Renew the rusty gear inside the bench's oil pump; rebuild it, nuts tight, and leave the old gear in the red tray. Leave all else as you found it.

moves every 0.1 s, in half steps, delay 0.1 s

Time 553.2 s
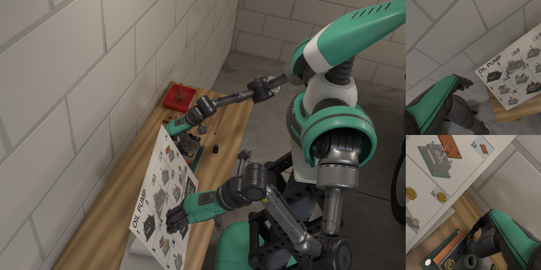C542 R501762520500600501400500494004t515534624i516561625m507545563r490542556l478542551e585729581 L518698389500600500600500492096t515512623i521394624m504394625r487393622l472396602e600708379

R500500500500474500500t501501499
R502502499500434500500
R500500500500406500500
R501500502500396500500
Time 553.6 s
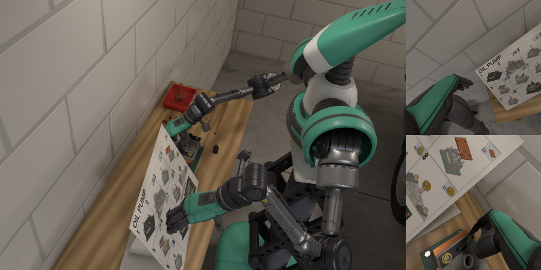C542 R501763520500600501406501465004t516534623i516561625m507545563r490542556l478542551e584727585 L518698389500600500600500492096t515512623i521394624m504394625r487393622l472396602e600708379

R499500503499394498500
R499500503497394499500
R499500503497394499500i500498499
R500498500497392499500t499501500
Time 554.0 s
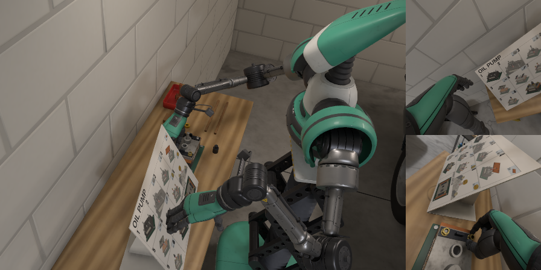C542 R501763520501600502454502411004t517534623i516561625m507545563r490542556l478542551e579718590 L518698389500600500600500492096t515512623i521394624m504394625r487393622l472396602e600708379

R500498500497392499500
R500498500499394498500t499501500
R500498500500394500500i501498500
R498498501500394500500t499498501i500502501m500499503r500499503l500499502
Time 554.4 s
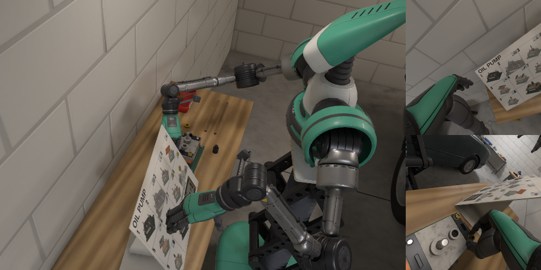C542 R501763521501600501526501404004t516534623i516561624m507545563r490542556l478542551e567712580 L518698389500600500600500492096t515512623i521394624m504394625r487393622l472396602e600708379

R500498500500420500500t499505499i500496499m500499510r500498509l501497508
R501500502500460500500t501512497i502487496m500499507r500499506l501498505
R502500503t502518494i503481493m500501501r500501500l501500501
R503500505500502500500m500500497r500500497
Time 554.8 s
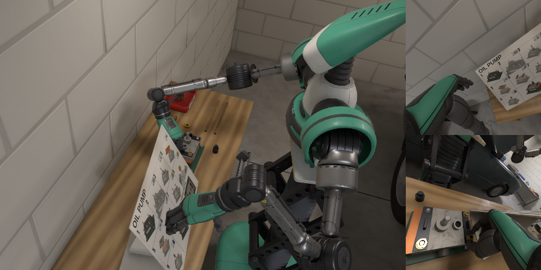C542 R501763520501600500566500425004t516534624i515563625m507543570r490541563l479539557e557705566 L518698388500600500600500492096t515512623i521394624m504394625r487393622l472396602e600708379

R503500505502532499500m500500497r500500497l501501498
R503500501502576499500t502517494m500500497r500501497l500501498
R503500501503610501500i502486495m500500497r500501497l500501498
R504500502501622502500m500500497l500500498e580548601
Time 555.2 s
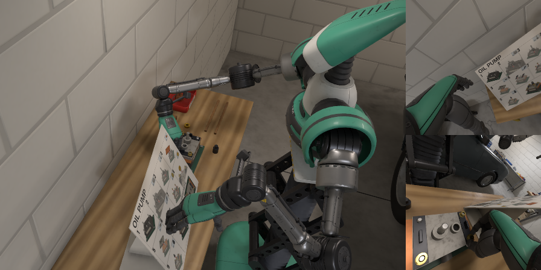C542 R501763520501600501538501408000t514536623i517558624m507544566r490542559l479541554e561708572 L518698389500600500600500492096t515512623i521394624m504394625r487393622l472396602e600708379

R503500501498624501500t505517494m500501498r500501498l500501498
R502502499498622501500t505516494m500501498
R503502498498620501500e570546531
R503502498498620501500
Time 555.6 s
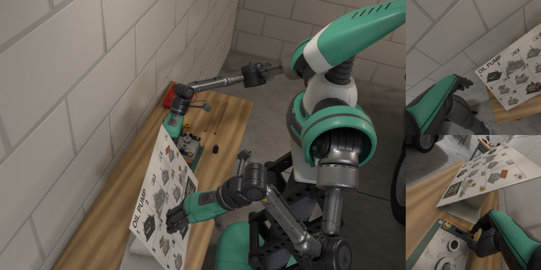C542 R501763521501600502457502410000t514536623i516559624m507545563r490543556l478542551e575716588 L518698389500600500600500492096t515512623i521394624m504394625r487393622l472396602e600708379

R502502496498622501500e546552479
R501502497499622503500
R501500497499602503500t503509497i501492497
R501500497499560503500t501501500i500499500
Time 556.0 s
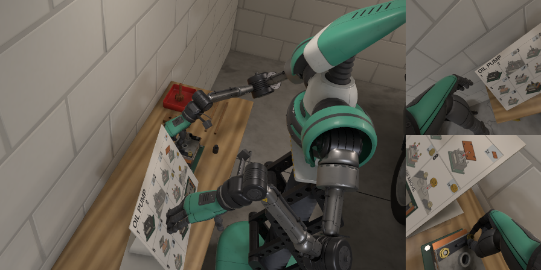C542 R501763520501600501404501471000t514536623i516559624m507545563r490543556l478542551e584726586 L518698389500600500600500492096t515512623i521394624m504394625r487393622l472396602e600708379

Rt500499500i500501500
R499502498500506500500t501499500i500502500
R499502498500480500500
R502502499500434500500t501500500
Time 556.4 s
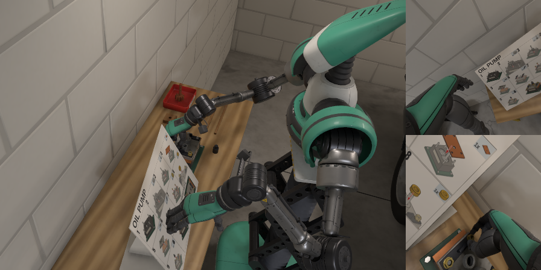C542 R501763520501600501401501487003t513534623i516560624m507545563r490543556l478542551e585729581 L518698389500600500600500492096t515512623i521394624m504394625r487393622l472396602e600708379

R502502499498396501500
R501502502498382501500i500499500
R499500506497380499500
R498500504496380501500i500498500
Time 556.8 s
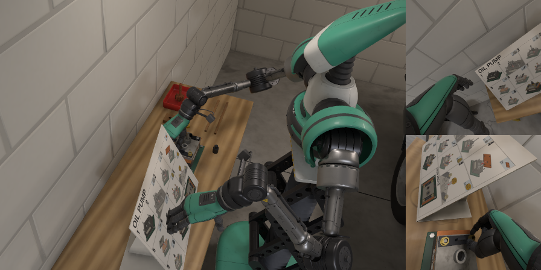C542 R502763520501600503433503426003t516535623i516561624m507545563r490543556l478542551e582722589 L518698389500600500600500492096t515512623i521394624m504394625r487393622l472396602e600708379

R497498502496380501500
R498498501496380501500t499500500
R500498500497378499500i500497499
R500498500497378499500
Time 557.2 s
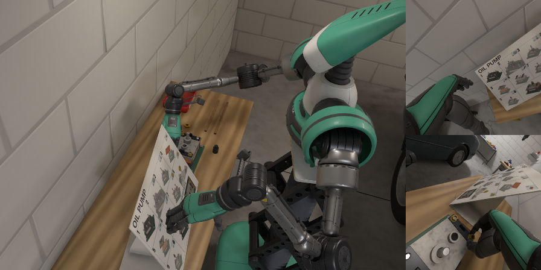C542 R501763521501600501511501401004t514534624i516561625m507545563r490543556l478542551e570715583 L518698389500600500600500492096t515512623i521394624m504394625r487393622l472396602e600708379

R500496500498402501500t501504499m499499511r500498509l501497508
R500498500500446500500t502512497i502489497m500499508r500498507l501498506
Rt502514496i502486496m500500503r500500502l500499502
Rt502515495i503484495m500500497r500500497l500500498
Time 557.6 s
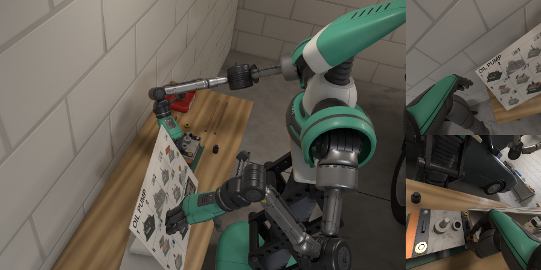C542 R501763520501600500562500422003t515534624i515562625m506543571r490541563l479540557e558706568 L517698388500600500600500492096t515512623i521394624m504394625r487393622l472396602e600708379

R503500505500524500500t502517494i503483494r500500497l501501498
R503502505502568499500t502518493i503482493m500500497r500500497l501501498
R503502505503606501500t503519493i503483493m500500497l500501498
R504502502501622502500i502485495m500500497r500501497l500500498
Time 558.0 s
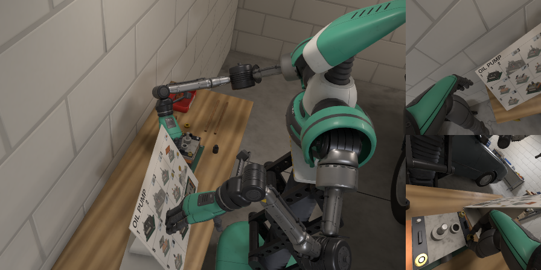C542 R501763520501600501537501407000t513536623i516558624m507543566r490541559l479541554e561709572 L518698389500600500600500492096t515512623i521394624m504394625r487393622l472396602e600708379

R503500501498624501500m500501498l500500498
R503500501498622501500
R502500499498620501500i503485494m500501499r499501499l500501499
R502500499498620501500
